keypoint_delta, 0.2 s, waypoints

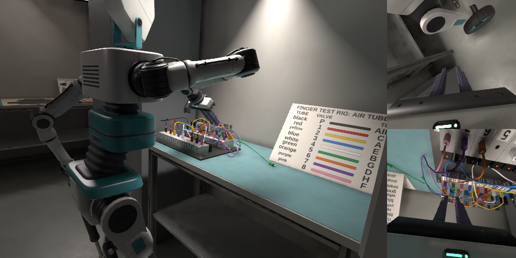R 119 208 1144, 56 67 49, -67 2 74, 22. L -497 694 1165, 49 85 17, -82 52 -23, 30. Base. Camera 1207, 1 21 98, 100 -5 0

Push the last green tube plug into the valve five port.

R536451493534482479482514509 L500500501501500499501500499 B500500500
